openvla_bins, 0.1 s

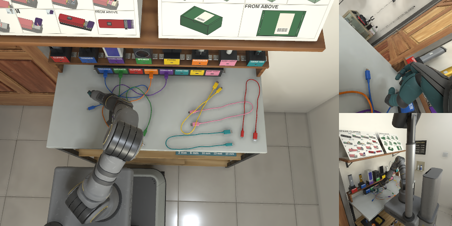R -303 -66 1142, -19 -4 98, -84 -52 -18, 14, tips 14 21 90, 14 58 92, 5 36 62. Base. Camera 1145, 0 -29 -96

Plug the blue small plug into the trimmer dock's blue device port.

128 129 129 114 120 139 44 128 128 128 128 128 128 128 128 128 128 128 128
